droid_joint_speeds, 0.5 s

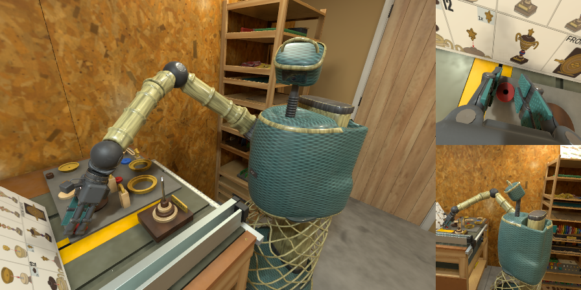R joints 127 10 48 90 -76 -38 53, 887 109 923, 51 20 -84, 37 -93 0, 36. Torso joints 473. Base. Camera 658 668 1401, -34 -84 -41, -93 36 4

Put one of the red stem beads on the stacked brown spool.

[0.18, 0.11, 0.15, 0.12, 0.15, -0.16, -0.15, 1.00, 0.001, 0.000, 0.000, 0.000]
